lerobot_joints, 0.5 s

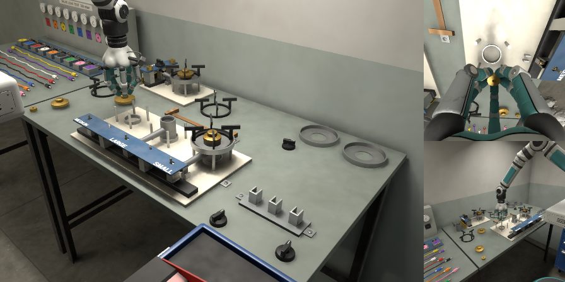R joints -16 43 103 0 34 -116, 570 146 111, 0 0 -100, -67 74 0, 20, tips 0 -18 147, 15 -5 147, 11 14 147, -11 15 147, -18 -6 147. Torso joints 787. Base. Camera -88 -809 589, 65 56 -51, 66 -75 0
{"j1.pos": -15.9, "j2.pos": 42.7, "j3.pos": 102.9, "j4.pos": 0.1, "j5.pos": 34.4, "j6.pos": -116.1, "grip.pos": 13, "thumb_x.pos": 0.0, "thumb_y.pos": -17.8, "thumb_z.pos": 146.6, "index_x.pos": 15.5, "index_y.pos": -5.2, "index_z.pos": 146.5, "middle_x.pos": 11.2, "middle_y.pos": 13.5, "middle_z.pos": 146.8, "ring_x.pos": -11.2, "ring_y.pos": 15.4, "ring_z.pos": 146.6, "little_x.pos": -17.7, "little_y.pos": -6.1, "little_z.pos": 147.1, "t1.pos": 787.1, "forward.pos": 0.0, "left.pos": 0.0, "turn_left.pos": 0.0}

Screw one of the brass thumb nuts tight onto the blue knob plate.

{"j1.pos": -10.4, "j2.pos": 31.7, "j3.pos": 122.6, "j4.pos": 0.0, "j5.pos": 25.7, "j6.pos": -145.3, "grip.pos": 3, "thumb_x.pos": 1.0, "thumb_y.pos": -6.8, "thumb_z.pos": 140.6, "index_x.pos": 6.5, "index_y.pos": -1.2, "index_z.pos": 141.5, "middle_x.pos": 1.2, "middle_y.pos": 0.5, "middle_z.pos": 137.8, "ring_x.pos": -4.2, "ring_y.pos": 3.4, "ring_z.pos": 139.6, "little_x.pos": -0.7, "little_y.pos": -0.1, "little_z.pos": 137.1, "t1.pos": 787.1, "forward.pos": 0.0, "left.pos": 0.0, "turn_left.pos": 0.0}
